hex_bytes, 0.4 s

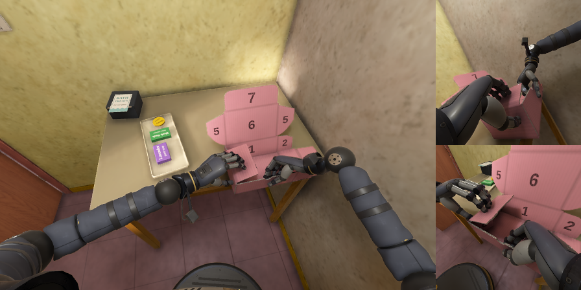R 172 604 308, -49 79 -36, -45 13 89, 0, tips 14 39 124, 23 52 125, 4 51 124, -13 48 121, -27 49 109. L 60 562 315, 71 64 28, -52 75 -40, 54, tips 18 -9 125, 21 -77 125, 5 -79 125, -13 -78 121, -28 -80 109. Base. Head 3 52. Camera 1442, 0 79 61, 100 0 0

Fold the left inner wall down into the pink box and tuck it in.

800800800800800800FF48008008008008008008008008008067F07F68008008008168048087A77F98DA9DF7EB7BC7F78008008007FD8117FB800800800800800800800800800800800
